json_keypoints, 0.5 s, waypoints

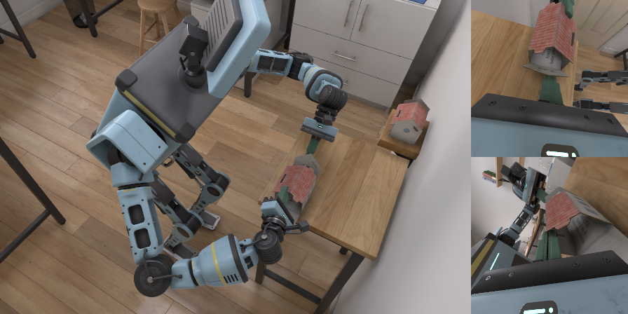R 481 -55 86, -18 97 -13, 58 -1 -81, 1. L 492 113 75, 0 -72 -69, -100 0 1, 0. Base. Camera 629 -643 1006, -30 54 -79, 87 48 0
{"right": {"points": [502.0, -171.7, 102.5, 474.5, -54.7, 94.8, 486.6, -54.8, 77.8]}, "left": {"points": [492.0, 198.9, 158.5, 481.9, 112.5, 75.3, 501.9, 112.6, 75.2]}, "base": [0.0, 0.0, 0.000]}

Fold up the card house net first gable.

{"right": {"points": [502.0, -170.3, 101.2, 474.9, -53.3, 93.1, 486.6, -53.4, 76.8]}, "left": {"points": [492.3, 164.7, 160.2, 482.0, 78.2, 77.0, 502.4, 78.3, 76.9]}, "base": [0.0, 0.1, 0.000]}
